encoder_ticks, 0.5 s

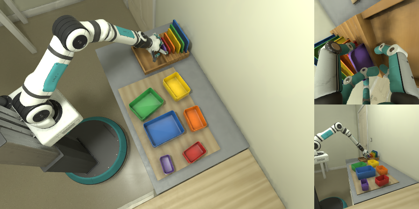R joints 1 49 90 -69 4 -21, 810 -24 81, 64 -7 -77, 5 100 -5, 93, tips 0 -57 147, 43 -14 147, 27 37 147, -37 48 147, 17 6 113. Torso joints 733. Base. Camera 227 -546 1104, 26 23 -94, 71 -71 2
2055,2603,3070,1263,2093,1810,93,0,-57,147,43,-14,147,27,37,147,-37,48,147,17,6,113,733,0,0,2048

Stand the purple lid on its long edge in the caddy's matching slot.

2024,2643,3035,1198,2173,1850,77,0,-44,145,42,-14,147,27,36,147,-29,31,145,18,6,114,733,0,0,2048
